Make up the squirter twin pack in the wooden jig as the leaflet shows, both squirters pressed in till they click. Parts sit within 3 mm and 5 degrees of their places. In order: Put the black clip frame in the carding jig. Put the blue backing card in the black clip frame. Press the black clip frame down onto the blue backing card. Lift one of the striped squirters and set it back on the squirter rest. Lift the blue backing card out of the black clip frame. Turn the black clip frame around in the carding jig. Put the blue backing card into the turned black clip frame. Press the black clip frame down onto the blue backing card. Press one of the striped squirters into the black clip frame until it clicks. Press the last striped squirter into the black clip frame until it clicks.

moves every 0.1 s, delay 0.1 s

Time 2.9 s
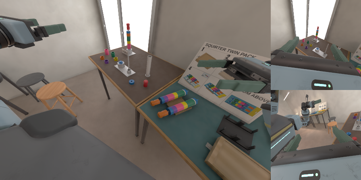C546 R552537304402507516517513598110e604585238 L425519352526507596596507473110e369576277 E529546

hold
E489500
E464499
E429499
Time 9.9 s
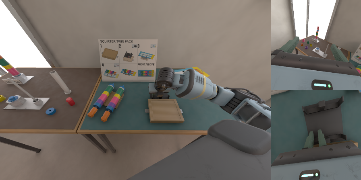C545 R535613353498592538600500504016e608575307 L361519247442507581581507558110e383576157 E478545

R500501500500500499497
hold
R500501500500500500497
hold
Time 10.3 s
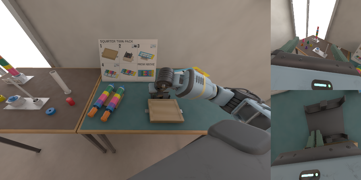C545 R535613353499592538600500504006e608575307 L361519247442507581581507558110e383576156 E478545

hold
hold
R500495500
R501489499
R504481498
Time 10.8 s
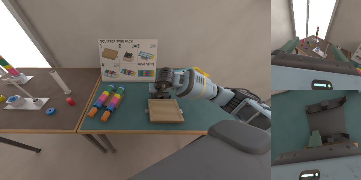C545 R535612353498592538600500504000e608575307 L361519247442507581581507558110e383576156 E478545

R509477495500501500518
R515480491
R519488489499501500536
R517495491499502500500
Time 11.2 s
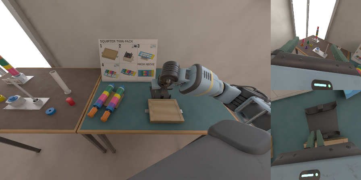C545 R539604350499592538600500504015e611571307 L361519247442507581581507558110e383576156 E478545

R511499494
hold
R501500499
hold
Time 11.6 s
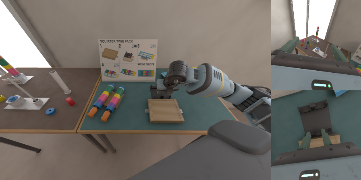C545 R544603348499593538600500502036e616569304 L361519247442507581581507558110e383576156 E478545

R501501500
hold
hold
hold
R502505500
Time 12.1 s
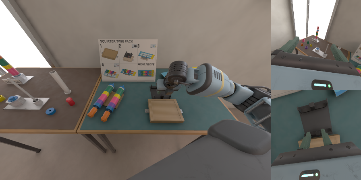C545 R544603348499593538600500502036e616569304 L361519247442507581581507558110e383576156 E478545

R504510500500500500495
R504516500
R502520500501500500495
R500519500
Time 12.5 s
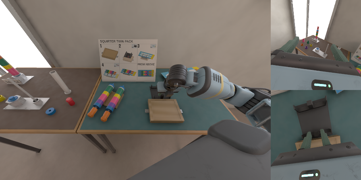C545 R545608348499593538600500502026e617570303 L361519247442507581581507558110e383576156 E478545

R500513500500500500497
R499507500
hold
hold
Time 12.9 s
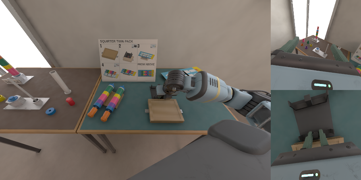C545 R545613348499592538600500502023e618572301 L361519247442507581581507558110e383576156 E478545

R500499500500500500495
hold
R500500500500500500495
hold
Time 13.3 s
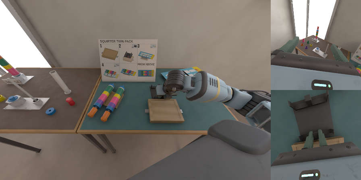C545 R545613348499592538600500502016e618572301 L361519247442507581581507558110e383576156 E478545

R500500500500500500495
hold
R500500500500500500495
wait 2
R500493500
R501484500500499500500e500491503
R501475500500497500500e501487504
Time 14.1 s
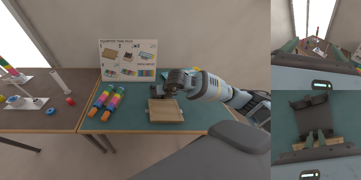C545 R545611348499593538600500502016e618572301 L361519247442507581581507558110e383576156 E478545

R501473498500493500500
R502478496500488500500
R503487494500484500500
R503494493500482500500
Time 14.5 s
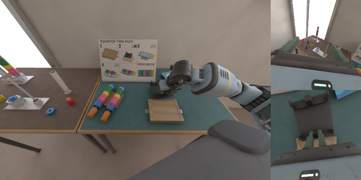C545 R546601346494593538599500515016e620567302 L361519247442507581581507558110e383576156 E478545

R504497493500482500504
R504498492500482500500
R503499491500482500500
R503500491500482500500
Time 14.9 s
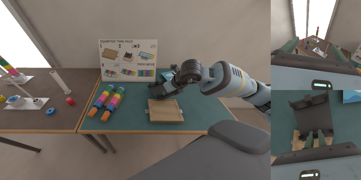C545 R547600344486593535592499538016e626562297 L361519247442507581581507558110e383576156 E478545

R503500491500482501500
R504500491500482501500
R504500490500482500500
R504500489500482500500
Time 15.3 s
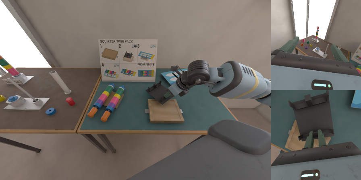C545 R549600339476592529577500564016e632558292 L361519247442507581581507558110e383576156 E478545

R504499489500482500500
R504499489500482500500
R504500489500481501500
R505500488499481501500
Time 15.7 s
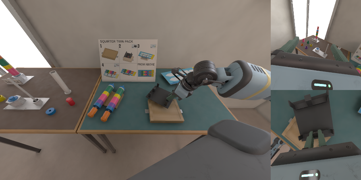C545 R551600334469592522556499583016e636553288 L361519247442507581581507558110e383576156 E478545

R505500488499482500500
R505500487500482500500
R505500487500482500500
R506500487500482500500
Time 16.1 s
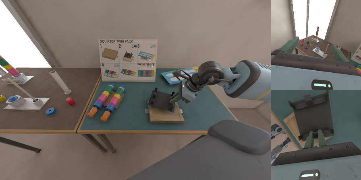C545 R553600329464592512532500595016e639549284 L361519247442507581581507558110e383576156 E478545

R506501487500482500500
R506502488500483500500
R506505489500485500500
R504508493500491500500
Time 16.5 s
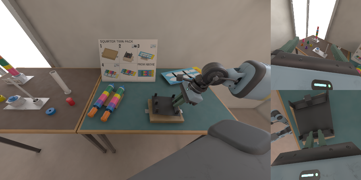C545 R555601324462593503506499600016e641546281 L361519247442507581581507558110e383576156 E478545

R502509497500496500500
R500506499
R500503500
hold
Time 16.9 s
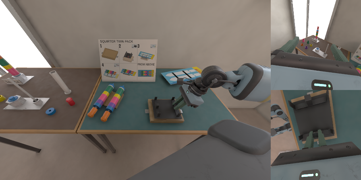C545 R556604322462593501500499600016e641545280 L361519247442507581581507558110e383576156 E478545

hold
hold
R498501501499500502500
R496503501497500503500
R497505501
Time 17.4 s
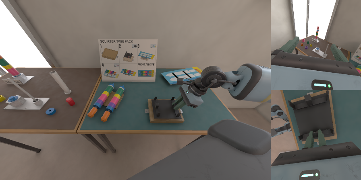C545 R555604323461592500500501600016e641545280 L361519247442507581581507558110e383576156 E478545

R499505501499500501500
R501503501
R502501501
R503501502
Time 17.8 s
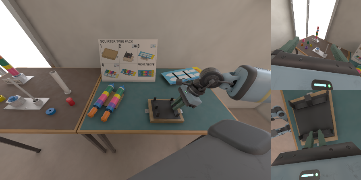C545 R555606323460591498500502600016e641546281 L361519247442507581581507558110e383576156 E478545

R503501503501500499500
R502501502502500498500
R501501501503500497500
R501501501
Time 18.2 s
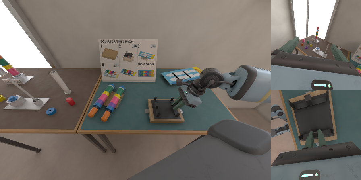C545 R556606324461592499500501600016e641546281 L361519247442507581581507558110e383576156 E478545

R500501500502500499514
R500500500501500499500
hold
hold
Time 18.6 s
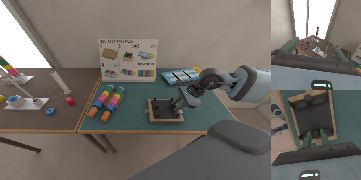C545 R556607324462593501500499600030e641547281 L361519247442507581581507558110e383576156 E478545

hold
hold
R500492500
R501483502500500500512
R506477511499504499500
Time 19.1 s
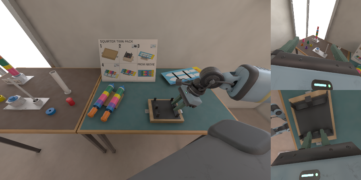C545 R556604324463593501500499600030e641547281 L361519247442507581581507558110e383576156 E478545

R513476522498508498519
R519482532497513497500
R522490537497516496512
R522496538496518495500
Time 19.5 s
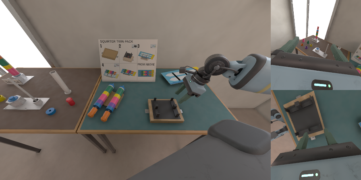C545 R562596334466594503515502599061e640546282 L361519247442507581581507558110e383576156 E478545

R522498536496518494512
R520500533497518495500e491508513
R519501531497518495512
R519502530497518495500
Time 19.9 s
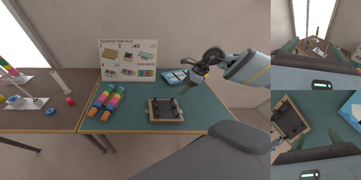C545 R571595349474596506541506591085e636551288 L361519247442507581581507558110e383576156 E478545

R518503529497518495500
R518504529497519494500
R517504529497518494500
R518504529497518495500
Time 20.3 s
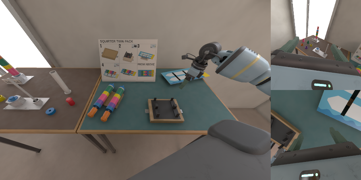C545 R579596361483598506564507576090e631555294 L361519247442507581581507558110e383576156 E478545

R518503530497518495500
R519503531497518495500
R520504533497518494500
R522504535497518494500
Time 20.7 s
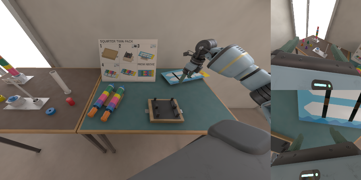C545 R587598375491599504583505556090e623558302 L361519247442507581581507558110e383576156 E478545

R522505537497518495500
R520506535498515496500
R518507531499512496500
R513508521499508497500
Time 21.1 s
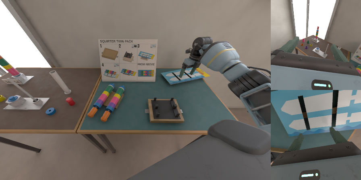C545 R596600389498600500594502534090e609557312 L361519247442507581581507558110e383576156 E478545

R506510510500503498500
R502509503
R501506500
hold
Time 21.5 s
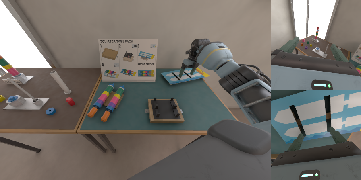C545 R598604393500600500596500530090e601556317 L361519247442507581581507558110e383576156 E478545

hold
hold
R500501501
R499503503500501500500
R497505505
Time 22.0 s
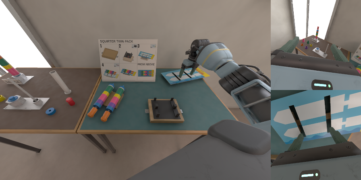C545 R598604393500600500596500529090e602556316 L361519247442507581581507558110e383576156 E478545

R497508504500501500500
R498511502
R499511501
R500507501
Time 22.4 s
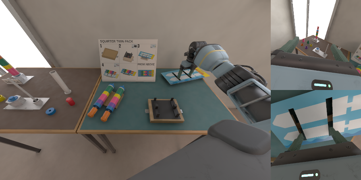C545 R597608395500600500596500528090e598557318 L361519247442507581581507558110e383576156 E478545

R500503500
hold
hold
hold
R500500500500500500497
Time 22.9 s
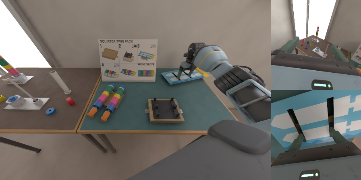C545 R597609395500600500596500528090e598557318 L361519247442507581581507558110e383576156 E478545

hold
R500500500500500500497
hold
R500500500500500500497
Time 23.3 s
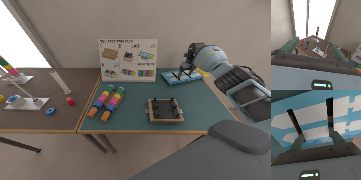C545 R597609395500600500596500528084e598557318 L361519247442507581581507558110e383576156 E478545

hold
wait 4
R500493500
R500487497
R498485488500501500500
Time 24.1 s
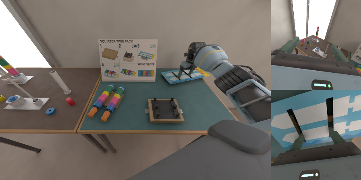C545 R597608395500600500596500528084e598557318 L361519247442507581581507558110e383576156 E478545

R495487478500502500500
R494488472500502500500
R490489465500503500500
R486490457499504500500
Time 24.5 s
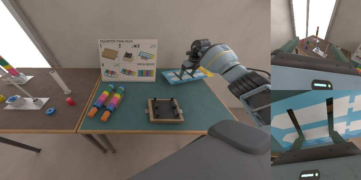C545 R595602385500600501597499526084e609559312 L361519247442507581581507558110e383576156 E478545

R482490453499505500500
R478490454500505501500
R473491455500505501500
R470492457499506501500
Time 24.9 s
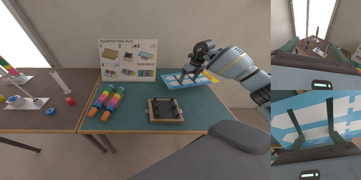C545 R587598366500600501598499519084e623559301 L361519247442507581581507558110e383576156 E478545

R467494459499506500500
R465495461499506500500
R464495462499505501500
R463496462499505501500
